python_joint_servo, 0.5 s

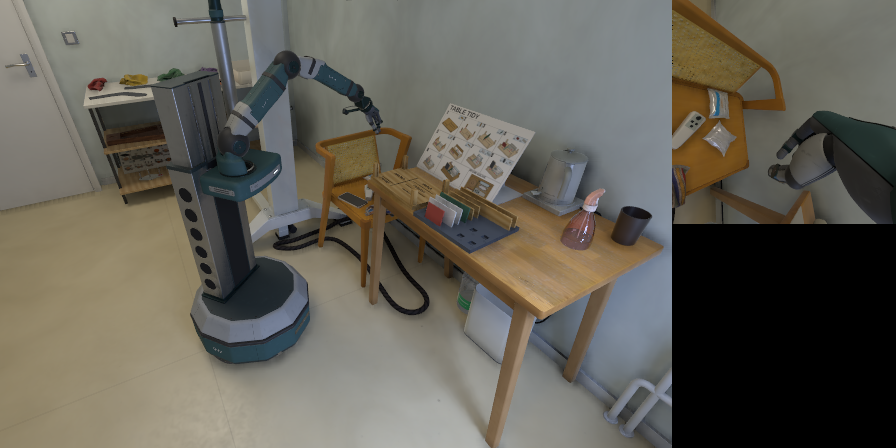R joints -61 41 80 15 -35, 413 615 869, 40 0 -92, 4 100 2, 4, tips 15 33 124, 16 61 125, 6 44 74. Torso joints 499. Base. Camera 921 -1018 1475, -34 76 -56, 92 40 -2
arm.servo_j([-1.059, 0.713, 1.400, 0.261, -0.605])
arm.gripper.move(0.004)
arm.move_thumb(0.015, 0.033, 0.124)
arm.move_index(0.016, 0.061, 0.125)
arm.move_middle(0.006, 0.044, 0.074)
torso.move(0.499)
base.move(0.000, 0.000, 0.000)

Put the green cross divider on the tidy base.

arm.servo_j([-0.882, 0.752, 1.350, 0.238, -0.685])
